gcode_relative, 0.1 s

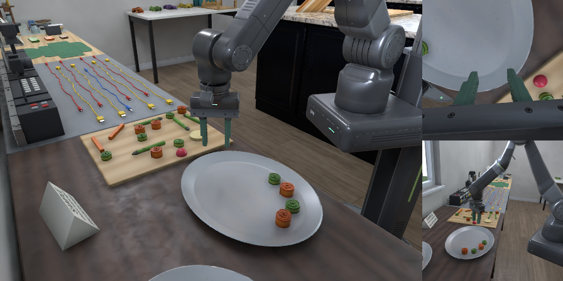R 528 141 93, 0 0 -100, 96 -27 -1, 44. Camera 631 792 461, -12 -87 -49, -99 15 -2

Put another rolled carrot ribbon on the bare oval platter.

G91 G1 X19.7 Y-11.3 Z-0.3 A-0.2 B-0.1 C1.8 S43.8
